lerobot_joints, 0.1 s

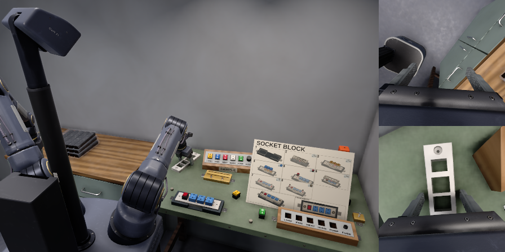R joints -2 79 1 45 -42 45 50, 719 -173 17, 30 -13 -95, -41 -91 0, 78. L joints 32 15 -9 107 -17 47 -97, 331 472 180, 0 0 -100, 92 40 0, 110. Torso joints 575. Base. Camera -561 -511 877, 88 21 -43, 22 -97 -3
{"right_j1.pos": -1.5, "right_j2.pos": 79.2, "right_j3.pos": 1.3, "right_j4.pos": 44.8, "right_j5.pos": -41.6, "right_j6.pos": 45.5, "right_j7.pos": 49.8, "right_grip.pos": 71, "left_j1.pos": 32.3, "left_j2.pos": 14.8, "left_j3.pos": -9.3, "left_j4.pos": 106.6, "left_j5.pos": -17.2, "left_j6.pos": 46.9, "left_j7.pos": -97.2, "left_grip.pos": 100, "t1.pos": 575.4, "forward.pos": 0.0, "left.pos": 0.0, "turn_left.pos": 0.0}

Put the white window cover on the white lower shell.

{"right_j1.pos": -1.5, "right_j2.pos": 79.2, "right_j3.pos": 1.3, "right_j4.pos": 44.5, "right_j5.pos": -41.6, "right_j6.pos": 45.5, "right_j7.pos": 49.7, "right_grip.pos": 46, "left_j1.pos": 32.3, "left_j2.pos": 14.8, "left_j3.pos": -9.3, "left_j4.pos": 106.5, "left_j5.pos": -17.2, "left_j6.pos": 46.9, "left_j7.pos": -97.2, "left_grip.pos": 100, "t1.pos": 575.4, "forward.pos": 0.0, "left.pos": 0.0, "turn_left.pos": 0.0}
